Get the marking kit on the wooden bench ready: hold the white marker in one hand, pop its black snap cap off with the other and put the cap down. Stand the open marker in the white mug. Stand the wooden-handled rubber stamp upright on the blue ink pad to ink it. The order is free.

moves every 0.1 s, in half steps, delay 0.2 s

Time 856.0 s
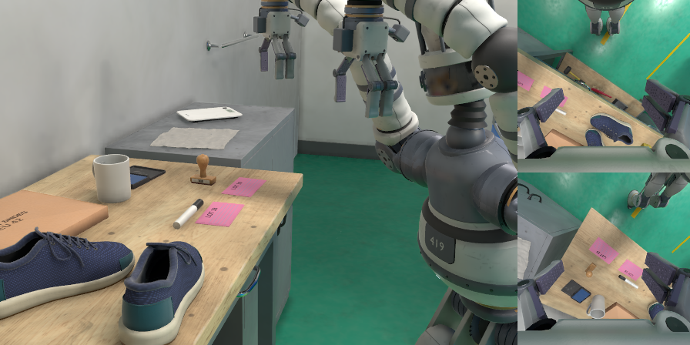C519 R508548581500600500535500406120e550522538 L542548484500600500535500406120e585522442

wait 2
R495502497502504500500
R488506495502510500500
R479510491503516497500e491506498
R470512487505522497500e490506500
R463516482507530496500e485508497
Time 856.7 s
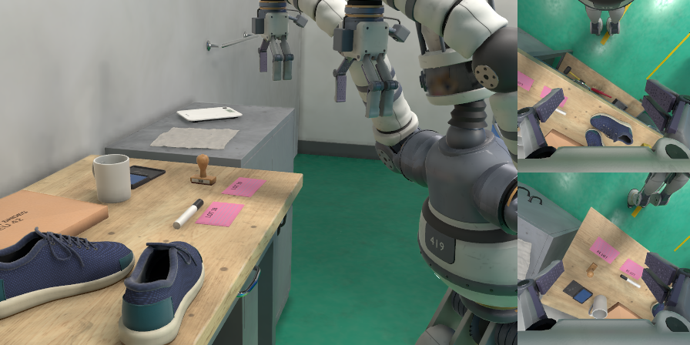C519 R506549580501600501529501404120e549522537 L542548484500600500535500406120e585522442

R456522478510536498500e482512494
R448528471510540500500e478514493
R443534466510544500500e475518492
R439538459511550502500e473520492
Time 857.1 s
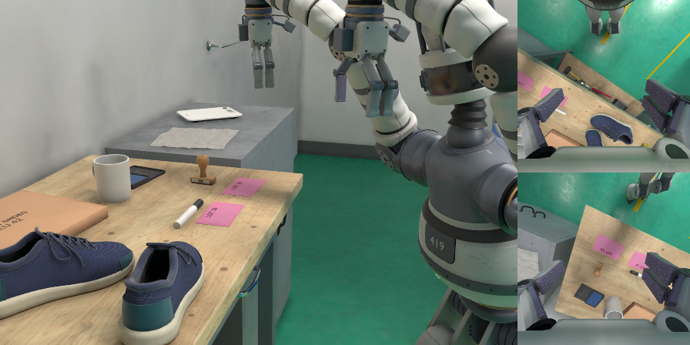C519 R498553576504600507506507400120e545525536 L542548484500600500535500406120e585522442

R435542454511554504500e473522490
R434548446512558507500e473524490
R432550440511560510500e473524490
R435558435507562511500e472530488
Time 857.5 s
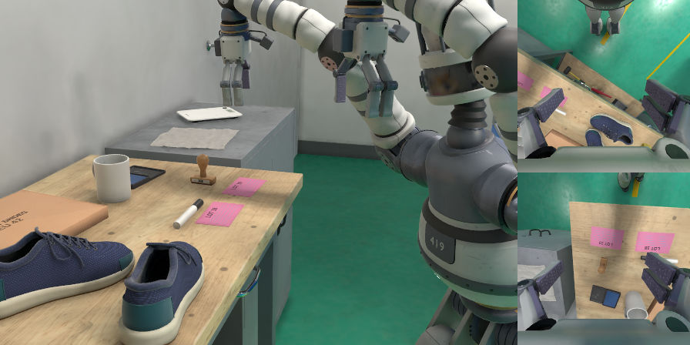C519 R485561567507599514470515406120e539529535 L542547484500600500535500406120e585521442

R438558429505564513500e473528490
R443562423504564516500e474526488
R446562420502564516500e477528489
R452560419497564515500e477530489
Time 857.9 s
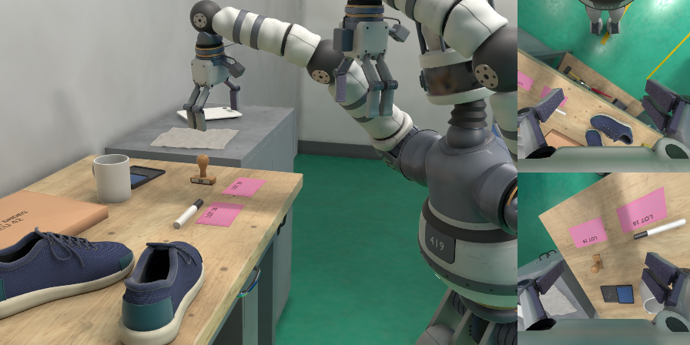C519 R473573553506598516432516429120e533535533 L542548484500600500535500406120e585522442

R458558418495564515500e477530489
R462556417493564514500e480530493
R469554421491560513500e481528490
R474548426488556511500e486524491
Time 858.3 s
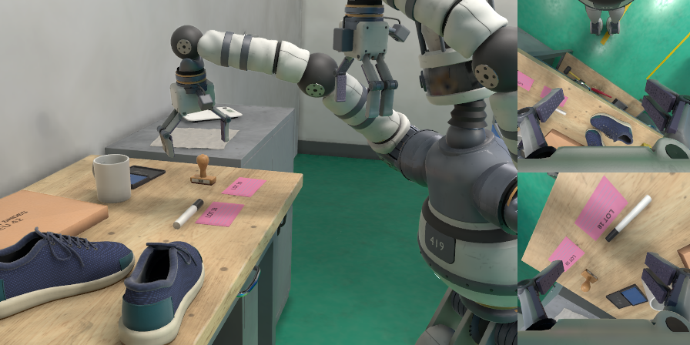C519 R464584537503599514406508466120e528542530 L542548484500600500535500406120e585522442

R479542431488554509500e488522493
R485536436489548507500e488522493
R486532444489542505500e490520494
R490526451491536504500e488516495
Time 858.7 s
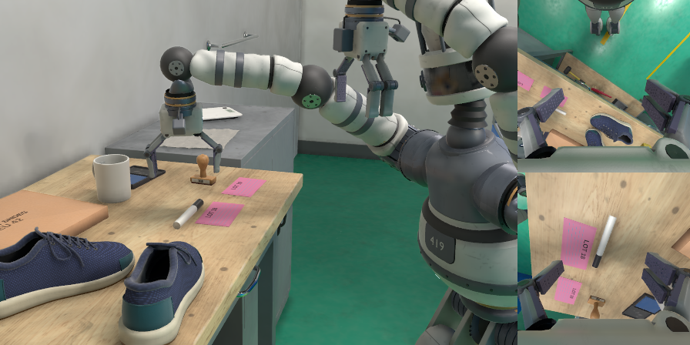C519 R460593523501600507400501502120e525547529 L542548484500600500535500406120e585522442

R493520463490530502500e494510499
R495516472494522501500e496508501
R496508482494516501500e500504498
R498504490e500502498
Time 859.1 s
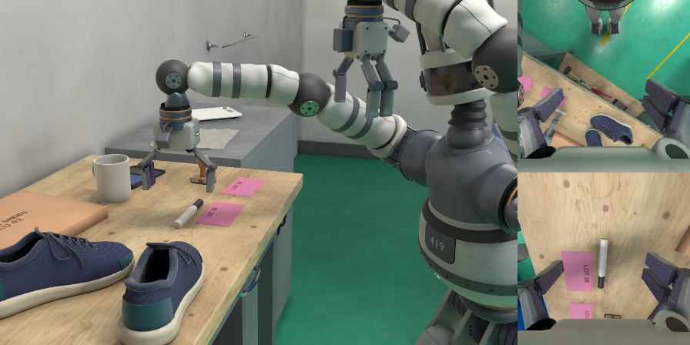C519 R458598515500600501403500523120e524550528 L542548484500600500535500406120e585522442

hold
hold
hold
hold
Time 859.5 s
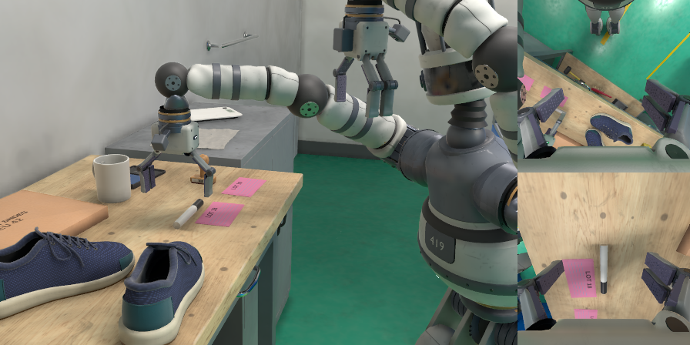C519 R458598514500600500404500527120e523550528 L542548484500600500535500406120e585521442

R500510500500500500460 L500500500500500500460
R500524502500500500460 L500500500500500500460
R499540504500498500460 L500500500500500500460
R499548504
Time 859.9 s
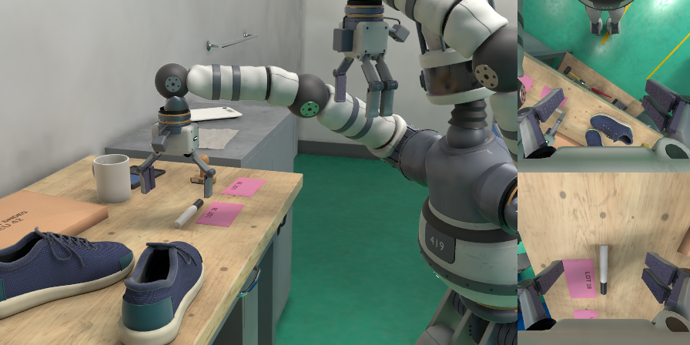C519 R458600514500600500404500527119e524550527 L542548484500600500535500406120e585522442

R499546502500498500460
R500538502500500500460 L500500500500500500460
R500528502500500500460 L500500500500500500460
R500524500 L500500500500500500464
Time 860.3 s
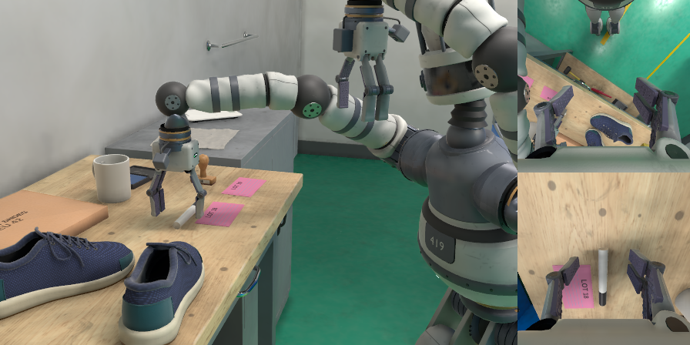C519 R458609515500600500403500526080e524551526 L542548484500600500535500406077e585522442

R500514500
R500506500
hold
hold
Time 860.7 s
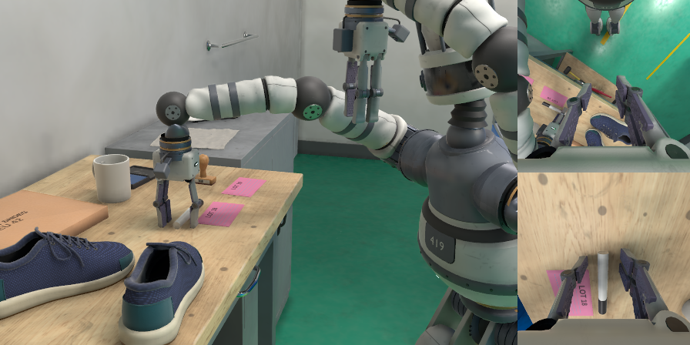C519 R458612515500600500403500526040e525551525 L542548484500600500535500406041e585522442

hold
hold
hold
R500500500500500500460
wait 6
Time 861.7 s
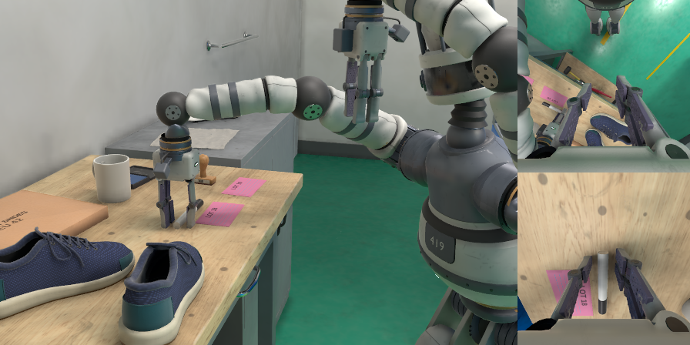C519 R458612515500600500403500526023e525551525 L542548484500600500535500406041e585522442

hold
R500494500 L497502503502500501500
R500482500 L492506510505500503500
R500462502500504500500 L486512518508498506500
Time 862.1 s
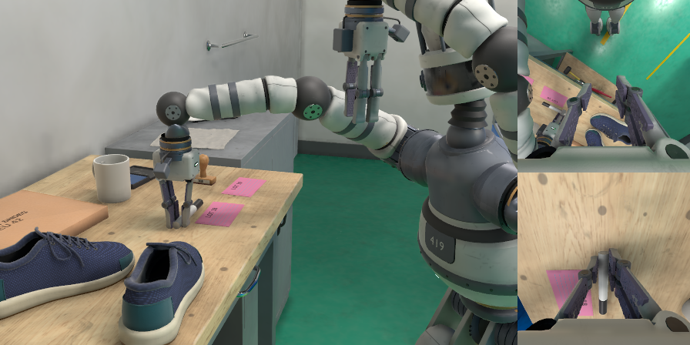C519 R458612515500600500403500526016e525551525 L542548484500600500535500406041e585522442

R503440505500508498500 L478518528511496510500
R507436511499516494500 L470524538515496513500e487510489
R510446518495526489500 L462528546520496516500e475520481
R513464521495534487500 L457532551523494519500e465528473
